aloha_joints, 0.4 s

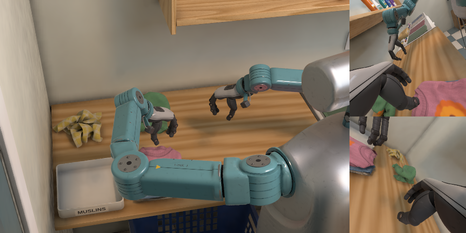R joints 78 13 -77 84 46 -66 41, 566 38 124, 4 2 -100, 86 51 5, 36, tips 15 21 124, 21 72 125, 4 72 125. L joints 79 59 -72 86 112 -67 -53, 514 279 151, 1 -4 -100, -29 95 -4, 42, tips 15 -17 124, 21 -73 125, 4 -75 125. Torso joints 329. Base. Camera -586 760 1234, 69 -33 -64, -42 -91 1
[1.377, 1.032, -1.257, 1.501, 1.954, -1.164, -0.932, 0.44, 0.015, -0.017, 0.124, 0.021, -0.073, 0.125, 0.004, -0.075, 0.125, 1.358, 0.221, -1.338, 1.465, 0.796, -1.148, 0.720, 0.37, 0.015, 0.021, 0.124, 0.021, 0.072, 0.125, 0.004, 0.072, 0.125, 0.329, 0.000, 0.000, 0.000]

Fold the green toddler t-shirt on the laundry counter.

[1.424, 0.935, -1.331, 1.510, 1.785, -0.966, -0.581, 0.42, 0.016, -0.020, 0.124, 0.021, -0.074, 0.125, 0.004, -0.075, 0.125, 1.350, 0.207, -1.337, 1.469, 0.726, -1.177, 0.816, 0.38, 0.015, 0.021, 0.124, 0.021, 0.072, 0.125, 0.004, 0.072, 0.125, 0.331, 0.000, 0.000, 0.000]
